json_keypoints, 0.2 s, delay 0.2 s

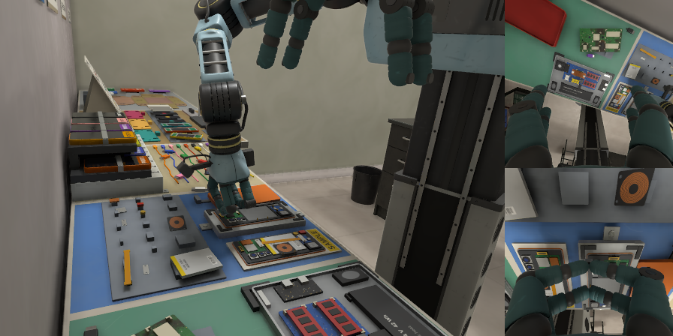R 295 -263 44, -15 5 -99, -33 -94 0, 0, tips 19 -8 109, 19 8 109, -19 6 108, -19 -6 108. L 448 22 350, 0 0 -100, 0 -100 0, 112, tips 19 66 131, 19 -66 131, -19 -66 131, -19 66 131. Base. Camera 726 201 356, -68 -66 -32, -71 70 7
{"right": {"points": [313.3, -269.0, 162.8, 298.2, -253.4, 44.4, 291.5, -272.2, 44.4], "thumb": [18.6, -7.6, 109.1], "index": [18.6, 8.2, 109.3], "middle": [-18.6, 6.1, 107.7], "ring": [-18.6, -6.2, 107.6]}, "left": {"points": [448.6, 21.8, 470.1, 448.5, -43.8, 350.0, 448.4, 87.9, 350.2], "thumb": [18.6, 66.1, 131.0], "index": [18.6, -66.1, 131.0], "middle": [-18.6, -66.1, 131.0], "ring": [-18.6, 66.2, 131.0]}, "base": [0.0, 0.0, 0.000]}

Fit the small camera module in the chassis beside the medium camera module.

{"right": {"points": [260.9, -261.2, 146.5, 244.3, -245.2, 28.3, 237.9, -264.2, 28.3], "thumb": [18.6, -4.4, 106.0], "index": [18.6, 2.4, 105.2], "middle": [-18.6, 2.8, 105.5], "ring": [-18.6, -2.9, 105.3]}, "left": {"points": [448.8, 21.9, 470.0, 448.8, -43.8, 349.9, 448.8, 87.9, 350.1]}, "base": [-0.3, -0.1, 0.000]}
